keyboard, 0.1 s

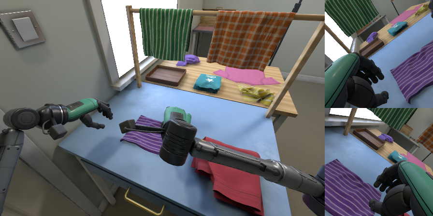R 12 359 318, -9 94 32, 20 -30 93, 24, tips 15 27 124, 21 66 125, 4 66 125, -12 67 122, -27 69 109. L -211 366 366, 28 92 28, -49 39 -78, 24, tips 15 -27 124, 21 -66 125, 4 -67 125, -12 -67 121, -27 -69 109. Base. Head 6 32. Camera 1282, -1 64 76, 100 2 0

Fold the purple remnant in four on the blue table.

R> x1 B 9 5 0.0
